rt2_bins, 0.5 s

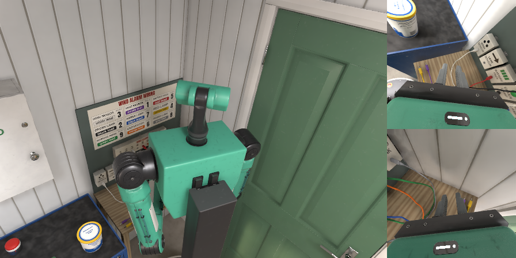R 553 -252 119, 48 -59 -65, -63 -75 22, 22. L 385 215 209, 24 69 -68, 97 -17 17, 22. Base. Camera -586 339 1342, 72 -36 -59, -39 -92 9

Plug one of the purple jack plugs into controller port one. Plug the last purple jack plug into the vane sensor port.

0 108 100 105 154 120 63 205 92 153 73 120 145 184 205 128 128 128
